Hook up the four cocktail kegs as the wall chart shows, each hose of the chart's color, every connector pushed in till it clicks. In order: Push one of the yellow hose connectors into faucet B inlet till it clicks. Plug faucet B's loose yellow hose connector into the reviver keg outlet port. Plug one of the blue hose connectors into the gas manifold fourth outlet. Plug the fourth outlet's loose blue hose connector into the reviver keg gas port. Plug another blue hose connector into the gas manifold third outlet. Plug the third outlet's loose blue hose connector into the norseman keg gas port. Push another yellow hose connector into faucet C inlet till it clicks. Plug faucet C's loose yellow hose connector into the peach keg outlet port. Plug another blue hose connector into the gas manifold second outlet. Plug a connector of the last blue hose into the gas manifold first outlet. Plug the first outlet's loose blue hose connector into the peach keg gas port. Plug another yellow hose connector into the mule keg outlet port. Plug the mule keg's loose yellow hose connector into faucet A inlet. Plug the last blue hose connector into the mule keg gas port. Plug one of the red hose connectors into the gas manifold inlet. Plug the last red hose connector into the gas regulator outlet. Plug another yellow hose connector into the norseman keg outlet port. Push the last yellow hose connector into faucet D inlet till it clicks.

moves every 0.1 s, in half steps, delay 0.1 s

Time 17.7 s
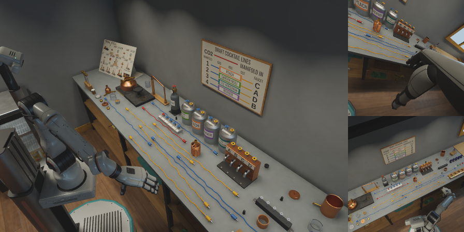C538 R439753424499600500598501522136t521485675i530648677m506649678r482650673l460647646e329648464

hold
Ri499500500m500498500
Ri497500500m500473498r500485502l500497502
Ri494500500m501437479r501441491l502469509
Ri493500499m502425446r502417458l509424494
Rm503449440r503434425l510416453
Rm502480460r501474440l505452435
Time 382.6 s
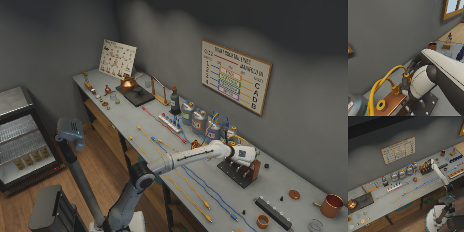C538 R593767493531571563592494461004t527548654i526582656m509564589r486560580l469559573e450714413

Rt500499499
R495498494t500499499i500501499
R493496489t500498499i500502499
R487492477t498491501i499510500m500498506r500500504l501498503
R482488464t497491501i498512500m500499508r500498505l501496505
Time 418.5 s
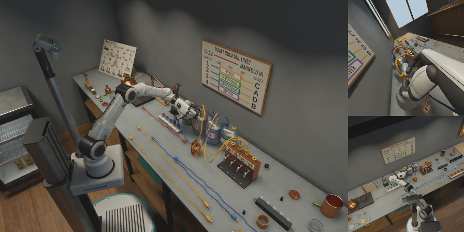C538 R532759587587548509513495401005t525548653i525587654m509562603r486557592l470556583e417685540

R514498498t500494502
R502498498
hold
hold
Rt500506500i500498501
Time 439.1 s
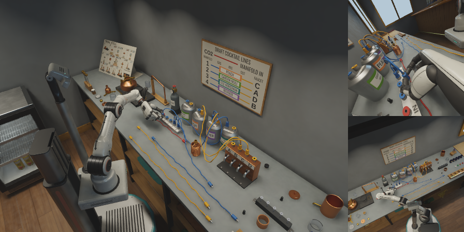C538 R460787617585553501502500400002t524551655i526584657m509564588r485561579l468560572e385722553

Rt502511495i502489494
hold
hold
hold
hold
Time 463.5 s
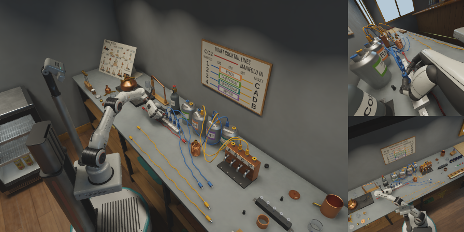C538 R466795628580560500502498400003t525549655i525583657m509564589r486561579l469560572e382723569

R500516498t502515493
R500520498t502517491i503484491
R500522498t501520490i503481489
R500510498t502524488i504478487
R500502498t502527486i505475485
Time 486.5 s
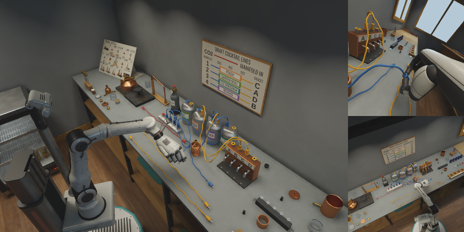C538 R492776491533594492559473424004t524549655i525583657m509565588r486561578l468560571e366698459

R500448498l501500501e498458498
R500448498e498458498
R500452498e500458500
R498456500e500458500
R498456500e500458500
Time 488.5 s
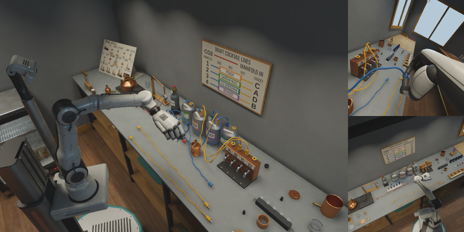C538 R492731491533594492559473424004t524549655i525583657m509565588r486562579l468560572e366653459

hold
hold
hold
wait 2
B500502500
B502510500
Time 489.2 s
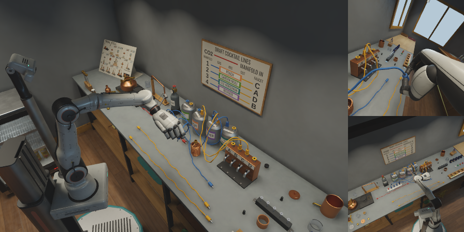C538 R492731491533594492559473424004t524549655i525583657m509565588r486562579l468560572e366653459

B504522500
Rt502513494i503487493m500499501 B505536499
Rt502515493i503485492 B506546499
Rt502513494i502487493 B508554500
Rt502512495i502488494 B509560500
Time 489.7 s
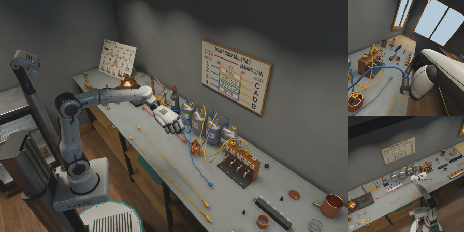C538 R491731507533594492559473424003t524549655i526583657m509564589r486562579l468560572e365653479

B509563499
B509561499
B508557499
B507550499
B506543500
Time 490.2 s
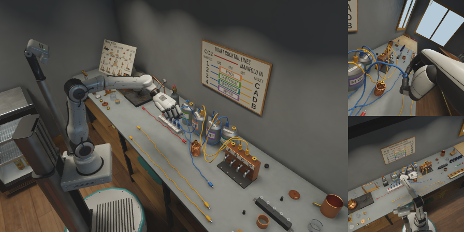C538 R488731540533594492558473423003t525549655i526583657m509564589r486562579l468560572e362653512

B505533500
B503521500
hold
hold
hold
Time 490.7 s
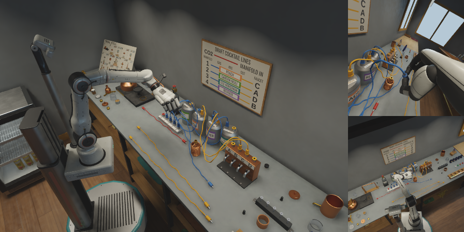C538 R487731553533594491558472423003t525549655i526583657m509564589r486562579l468560572e362653521

hold
hold
hold
hold
hold
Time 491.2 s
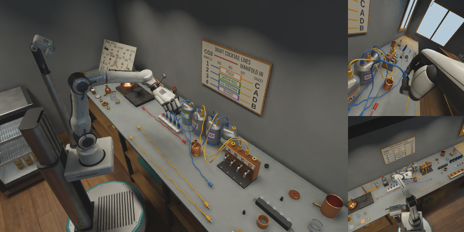C538 R488731552533594492558473423003t525549655i526583657m509564589r486562579l468560572e362653521

R506502513507510493500
R511506529513522487500
R514510539514526484500t502513494i502487493
R516510536516526484500t502516493i503484492
R516510536516528482500t502518491i503482490
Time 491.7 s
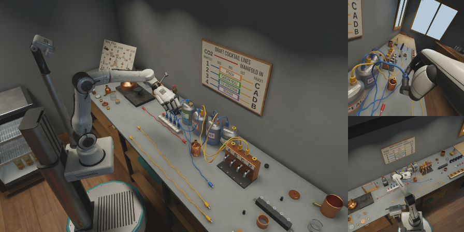C538 R490732559541591494543475413003t525549655i525583657m509564589r486562579l468560572e368655528

R514508535516526482500t503520490i504480489
R514508537516524484500t503523488i505478487
R514508535516526484500t503525487i504476485
R514510537516526484500
R514510537516524484500
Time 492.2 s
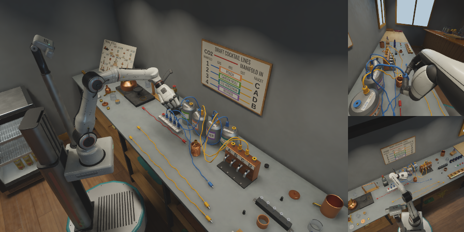C538 R496735570554584495516484402003t524549655i526583657m509564589r486562579l468560572e378662539

R516508534516524484500
R516508536516526484500
R514510537516526484500
R514510537514522484500
R518516538509514487500
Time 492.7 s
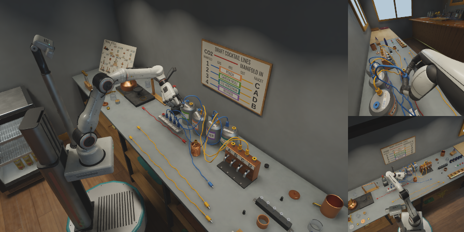C538 R501737580564576492490499401003t524549655i526583657m509564589r486562579l468560572e387671549

R523522540501504490500
R528532549497496488500
R533536557496494486500
R534538555499496488500
R535536546
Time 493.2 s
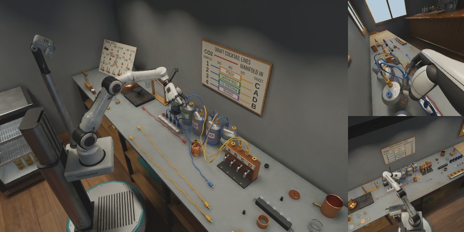C538 R509745594572569490487500401003t524549655i526583657m509564589r486562579l468560572e394685561

R532528533502498496500
R527520523
R513510511
hold
Rt504523488i504477486
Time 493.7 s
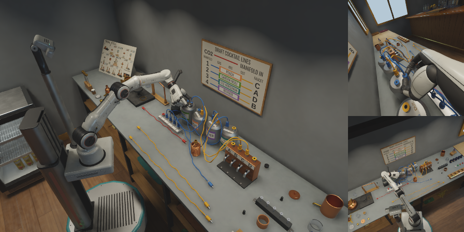C538 R516752601574567491487500401003t524549655i526583657m509564589r486562579l468560572e399694566

Rt503519490i503481489m500501498r500500499l500500499
R500498498500498500500t503515493i502485492m500501497r500501498l500501498
Rt502512494i502488493m500501498l500501499
R500496496m500500501r499500500
R517498494498500496500l501499501
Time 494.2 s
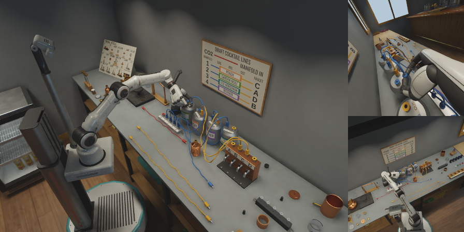C538 R516752601574567492488500401004t525549655i525583657m509565587r486562577l468561570e399694566

R543502491495500492500
R555508490495500492500r500500501l501499501
R551506490497498492500t502515493i503486492m500499501
R537506492t502518492i504483491
R524510495t502520490i504481489
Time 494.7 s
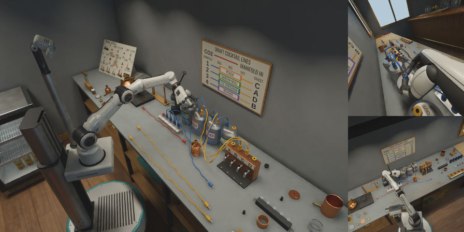C538 R527753600577563490488498401003t525549655i526583657m509564589r485562579l468559572e405706568

R512510497500500498500t502523488i503479487
Rt503525487i503476485
Rt502522488i502478487
Rt502518491i503482490m500501498r500501498l500501499
Rt501514493i502486493m500501497
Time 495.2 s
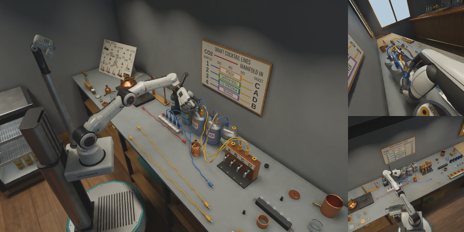C538 R530755599578562489488498401003t525549655i527583657m509564589r485562579l468559572e406708568

Rt501512495i500488494m500501499
R500496496m500500501r500499500l501500501
Rt501512494r500499501
hold
hold
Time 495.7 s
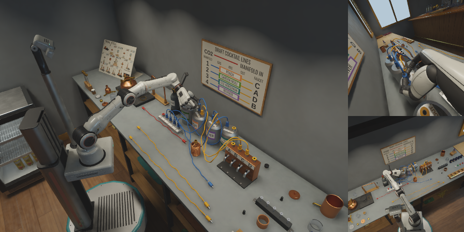C538 R530755599578562490488498401004t525549655i526583657m509565588r486561578l468560571e406708568

R498504496
R498510498
R500510498498500498500
R500506498
R498504496500500500500
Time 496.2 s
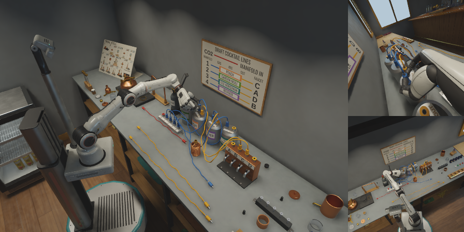C538 R530757599578562489488497401004t525549655i526583657m509565588r486561579l468560572e407709568

R498504496
hold
hold
hold
R498508498
R498516498
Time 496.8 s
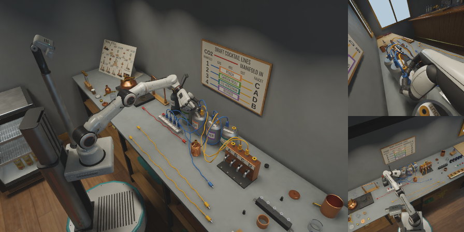C538 R530758599578562489488497401004t525549655i526583657m509565588r486561579l468560572e407709568

R498518498t501515493i503486492m500499501l501499501
R500516498t501517492i503484491
Rt501520490i503482490
Rt501522489i503479488
Rt501524487i503477486
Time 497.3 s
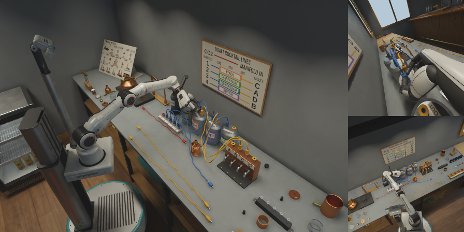C538 R530760599578562489488497401003t526549655i527583657m509564589r486561579l468559572e407710568

Rt501525487i503476486
Ri503476486
R500504496
R496506496
R496508496
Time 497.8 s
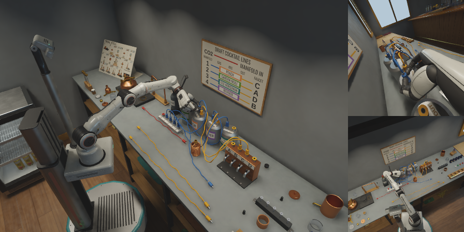C538 R530760599578562489488497401003t525549655i525583657m509564589r486561579l468559572e407709568

hold
hold
hold
R498504498t501516493i503485492
R498500496t500503499i500497499
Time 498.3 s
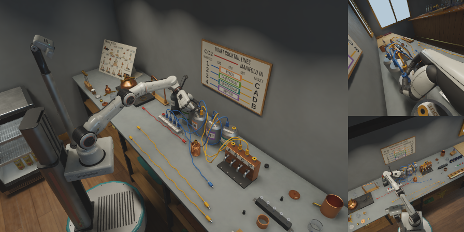C538 R529760599578562489488497401003t525549655i525583657m509564589r486561579l468559572e406708568

R498498496498500500500t500499500i500501500
R500498498496500500500t500498500i500502500
R502498498t500497500i500502500
R504496496t500497500i500502500
R506496495t500497500i499505500m500499505r500498503l501498503
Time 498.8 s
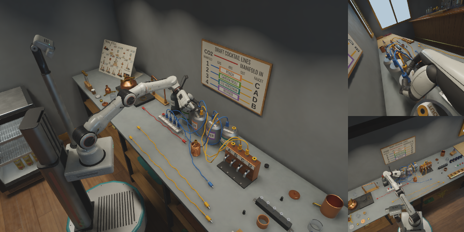C538 R530760599578562488489495401007t525547655i525586658m509564589r486561579l468559572e407710568

R506498495i499504499m500499508r500498505l500499505
Rm500499508r500496506l501497505
Ri500500499m499500509r500498508l501498507
Rm499500508r500500506l501500505
Ri500499500m500500503r500501505l501501504
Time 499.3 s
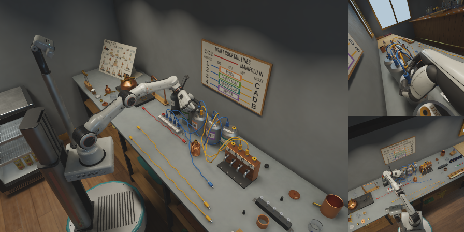C538 R531760598578562488488495401011t525544655i525590656m509562601r486557588l469556580e407711568

Rt499504499i500497500m500500503r500499505l501500504
Rt500505499i501495500l501499503
Ri501495500
Rt500503500i501495500
R500496496t500502498i500495497r500500499l500500499
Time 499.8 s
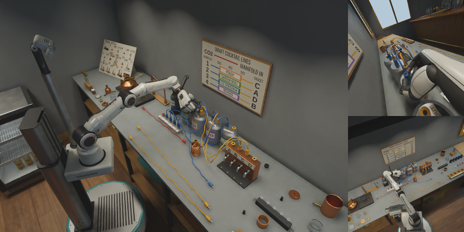C538 R531760598578562488489495401005t525548655i526586657m509562605r486557594l470556585e407711568

Rt502515492i503484491m500500497r500501496l500500497
Rt503526485i505475484m500500495r500500496l501500496
Rt504529484i506473483r500500496l501501496
Rt504530484i505472482m500500495r500500496l501501496
Rm500500496r500500496l501501496
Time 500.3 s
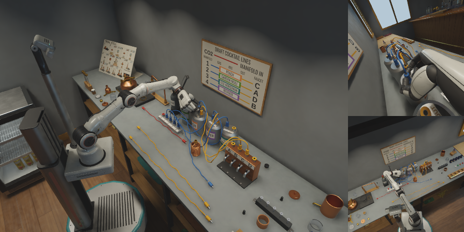C538 R531760598578562488488495401001t524550653i526582655m509562600r486557589l470556580e407711568

Rt505530484i506472483m500500496r500501496l501501497
Rm500500496r500501496l500501497
Rm500500496r500501496l500501497
Ri506472482m500500496r499501496l500501497
R498498498m500501496l500501497
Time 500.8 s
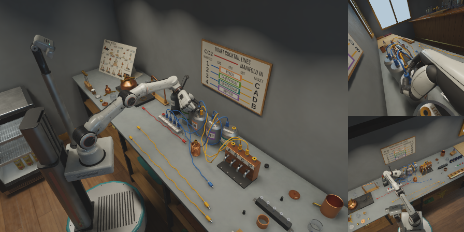C538 R531760598578562488488495401001t524550653i526582656m509562593r486558582l470558575e407711568

R496506498r499502498
R496516498
R496526496
R496534496m500501499r500502499
R496540498
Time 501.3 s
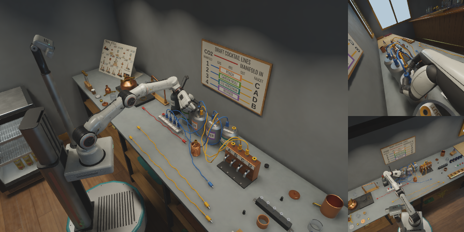C538 R531761598578561488489496401001t526550652i526582655m509563589r486560580l469559572e407711568

R496546498
R496544500
hold
hold
R492532499
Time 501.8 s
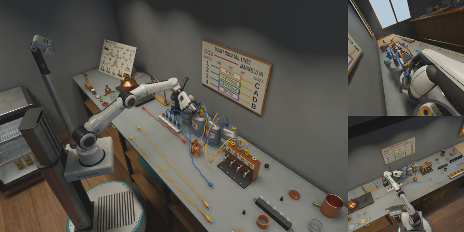C538 R532763598578561488489496401001t527551652i527583655m509564589r486561579l469559572e408712568

R492516499
R494500501500502502500
R494496503
hold
hold
